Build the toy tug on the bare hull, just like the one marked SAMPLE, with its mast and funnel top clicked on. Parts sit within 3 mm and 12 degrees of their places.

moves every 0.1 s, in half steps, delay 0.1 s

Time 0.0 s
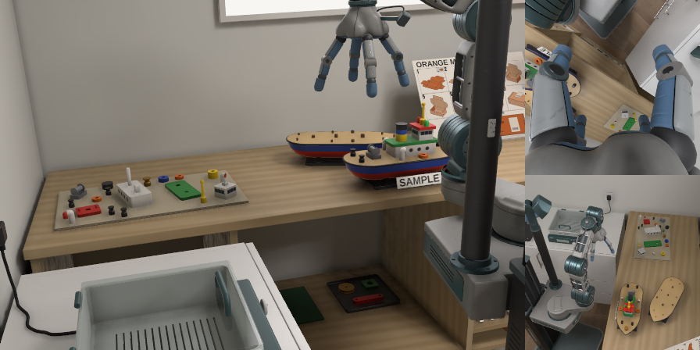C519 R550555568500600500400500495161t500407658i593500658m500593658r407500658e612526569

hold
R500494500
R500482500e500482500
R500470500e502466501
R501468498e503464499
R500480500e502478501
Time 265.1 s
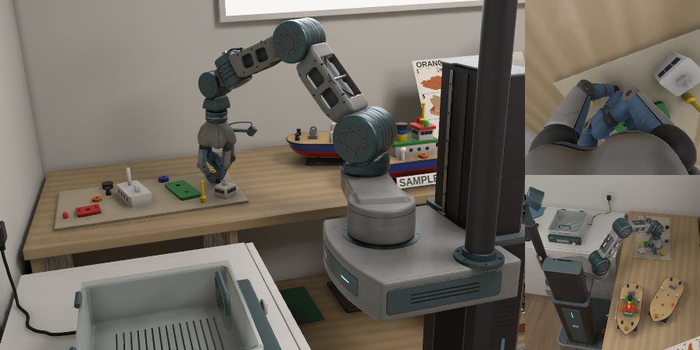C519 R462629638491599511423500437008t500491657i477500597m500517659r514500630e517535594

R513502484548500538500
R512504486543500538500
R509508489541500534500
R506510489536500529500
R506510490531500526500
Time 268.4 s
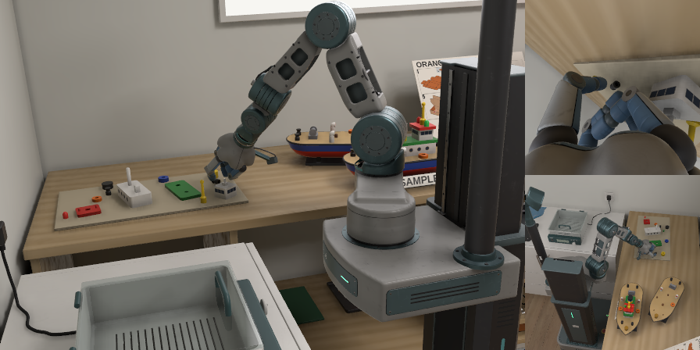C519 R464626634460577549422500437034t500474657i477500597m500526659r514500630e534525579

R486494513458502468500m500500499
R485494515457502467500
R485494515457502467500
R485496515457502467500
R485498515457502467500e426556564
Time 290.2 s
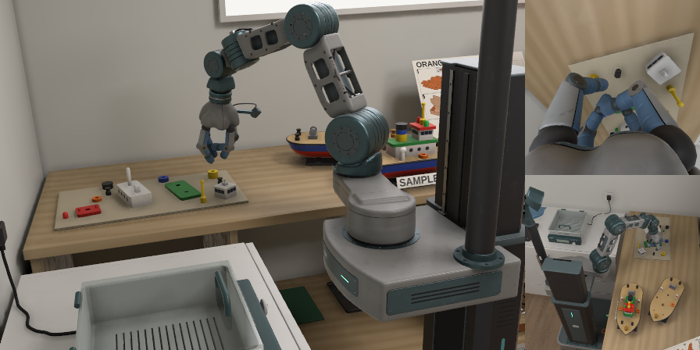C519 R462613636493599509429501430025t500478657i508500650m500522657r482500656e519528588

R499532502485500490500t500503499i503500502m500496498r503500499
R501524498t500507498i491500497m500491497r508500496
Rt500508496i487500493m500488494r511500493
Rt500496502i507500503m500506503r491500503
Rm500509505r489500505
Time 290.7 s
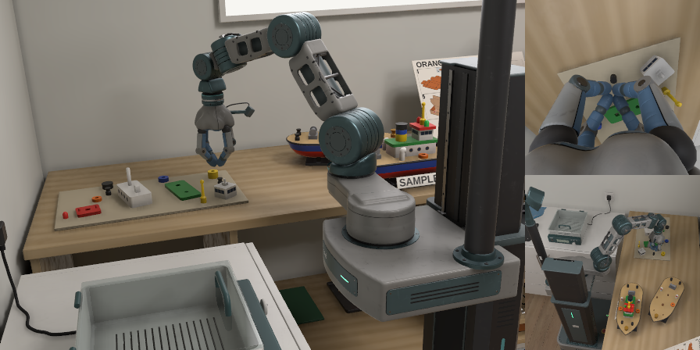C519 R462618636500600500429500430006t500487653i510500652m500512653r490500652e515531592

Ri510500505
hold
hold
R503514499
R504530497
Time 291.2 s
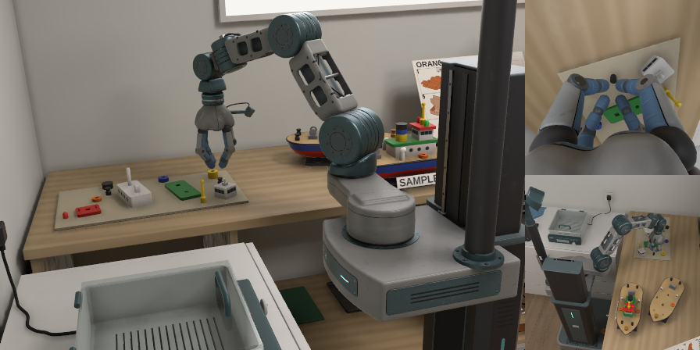C519 R462618636500600500429500430023t500479657i521500657m500521658r479500657e515531592

R504544497
R504550497
R503542499
R501530498
R500514500
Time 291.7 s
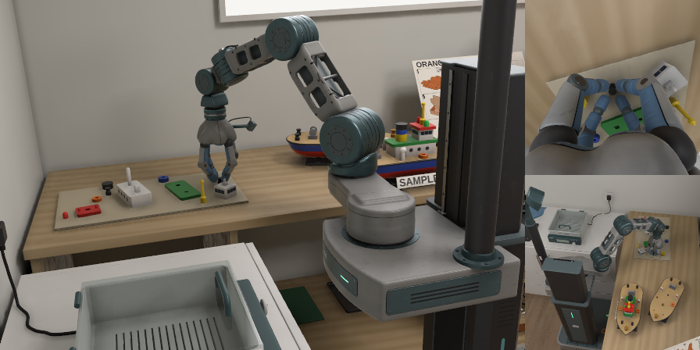C519 R463629636500600499429500430023t500479657i521500658m500521658r479500657e513533594

R500504500
hold
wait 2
Rt500504500i495500500m500494500r505500500
hold
Rt500504500i495500500m500494500r505500500
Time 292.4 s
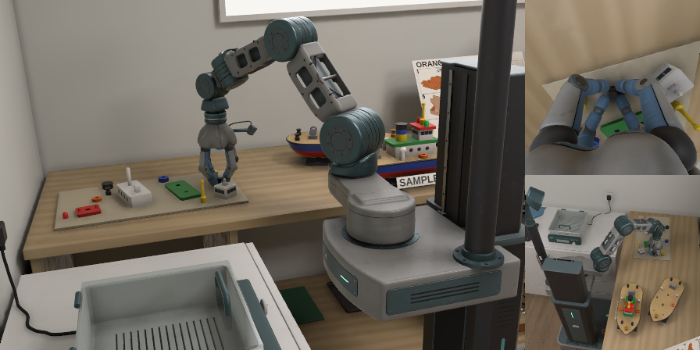C519 R463630636500600500429500430016t500482657i518500658m500517658r482500658e513534594

Rt500504500i494500500m500494499r505500500
Rt500504501i495500500m500494500r505500500
Rt500502500i497500500m500497500r503500500
Rt500502498i495500497m500495497r505500497
Rt500505496i490500494m500490494r509500494
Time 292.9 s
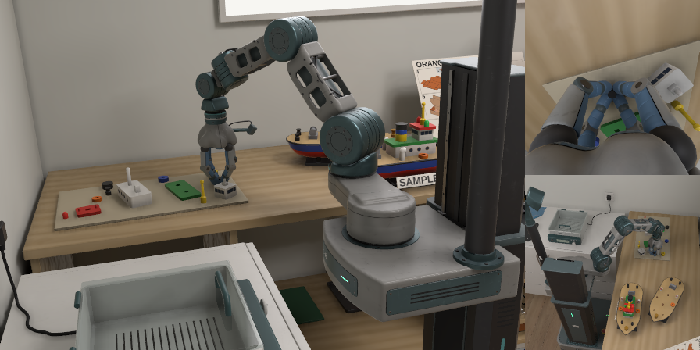C519 R463630636500600500429500430010t500484658i514500659m500514659r485500658e513534594

Rt500508495i487500492m500487492r513500492
Rt500507496i488500493r512500493
Rr511500494
Rt500506497m500489494
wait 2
R508484502500502500500
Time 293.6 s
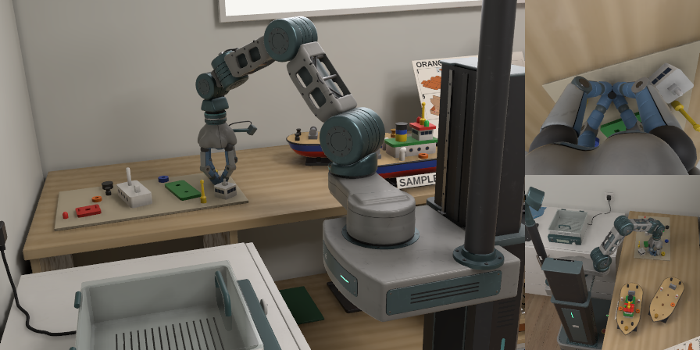C519 R463630636500600500429500430008t500485656i513500657m500512657r486500657e513534594

R518466508500504500500
R547456519500510500500
R572454531500516500500
R595452539500520500500e571482500
R607452543500524500500
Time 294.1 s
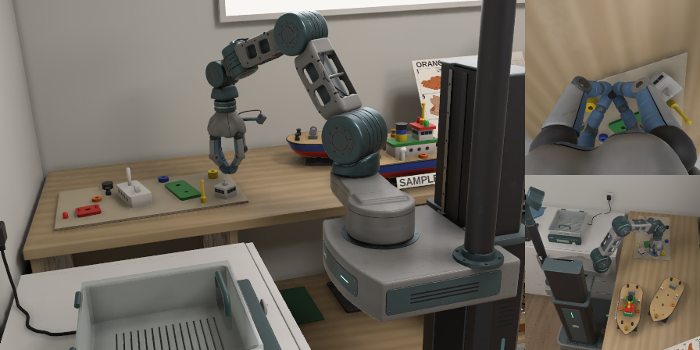C519 R472622639500600500424500435008t500485656i513500657m500512657r486500657e521530593

R614454547500526500500
R614458547499526497500
R615464548499526497500
R617466549498528499500
R617468549500528500500
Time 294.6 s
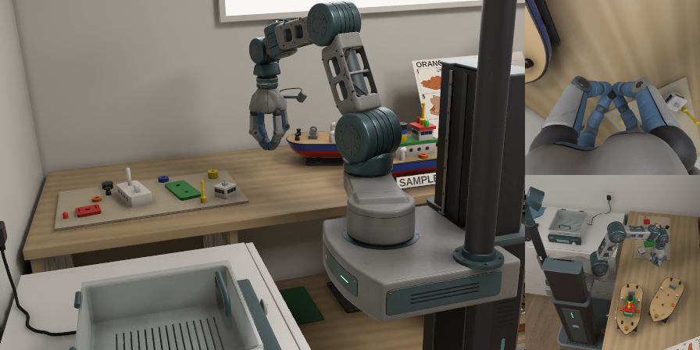C519 R502610652500600500411500454008t500485656i513500657m500512657r486500657e539526593

R617472549500526500500
R617476549501526498500e551506519
R619478550501526498500
R620482548500526500500
R619486550498526499500
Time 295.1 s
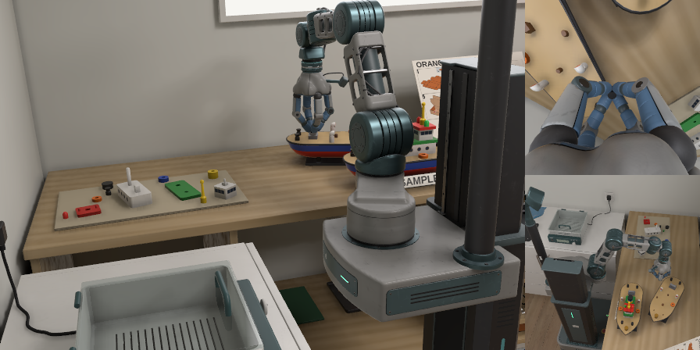C519 R537602666500600500402500480008t500485656i513500657m500512657r486500657e556527598

R621492551500524500500
R621498551501522498500
R621506549501522498500
R615516548501522498500
R600528542501518498500
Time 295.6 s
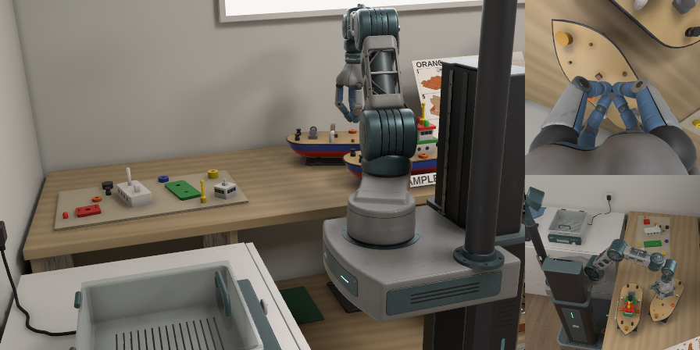C519 R567601678500600499400500500008t500485656i513500657m500512657r486500657e565533607

R580536533503514499500
R551538524503508499500
R527534513500504500500
R509520505500502500500
R502506501
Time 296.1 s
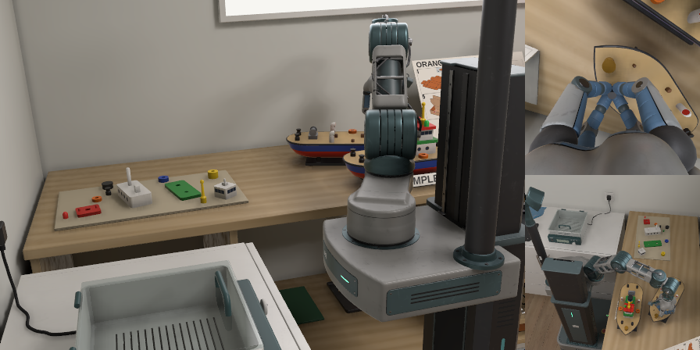C519 R586611686500600499401500512008t500485656i513500657m500512657r486500657e574542616

hold
hold
hold
hold
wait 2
R499502502501500498500
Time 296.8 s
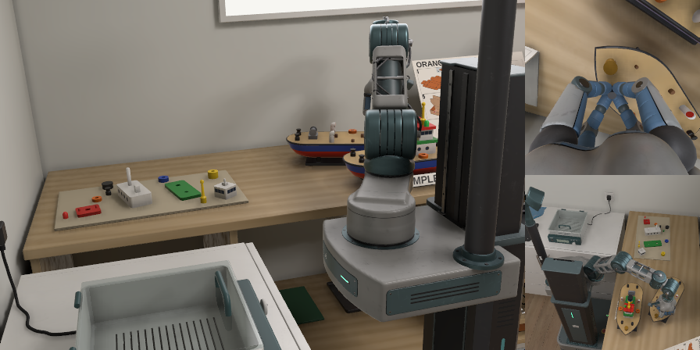C519 R586611686500600500401500512008t500485656i513500657m500512657r486500657e574542615

R498502504
R497506501
R500508500
R500508500
R500508500
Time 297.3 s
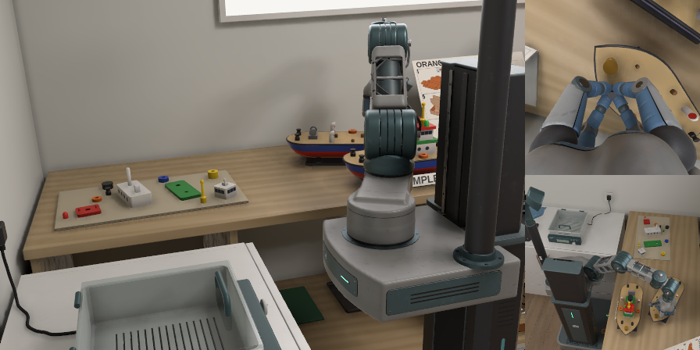C519 R585612687501600500401500512008t500485656i513500657m500512657r486500657e573542616

R500510500
R500508500
hold
R498502499
hold
